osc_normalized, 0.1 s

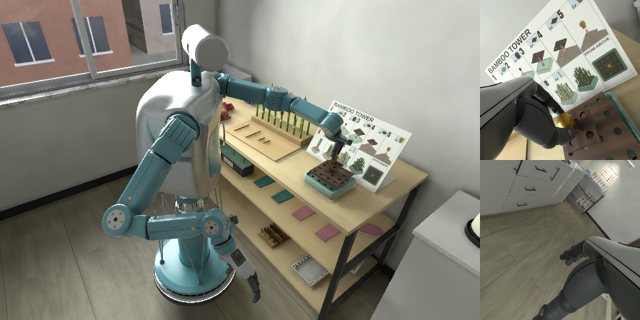R 324 -502 58, -1 -1 -100, 82 -58 0, 96, tips 15 -12 123, 21 106 124, 4 106 125. L 650 106 160, 0 0 -100, -49 -87 0, 11, tips 15 -28 124, 15 -64 125, 6 -44 72. Base. Camera 372 -1024 879, -10 81 -57, 99 14 2

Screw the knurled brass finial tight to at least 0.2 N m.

[0.000, 0.000, 0.000, 0.000, 0.000, 0.000, -1.00, 0.000, 0.000, 0.000, 0.000, 0.000, 0.000, 0.000, 0.000, 0.000, 0.001, 0.004, -0.002, 0.001, 0.001, -0.080, 1.00, 0.001, -0.006, -0.001, 0.000, 0.000, 0.000, 0.000, 0.000, -0.008, 0.000, 0.000, 0.000]
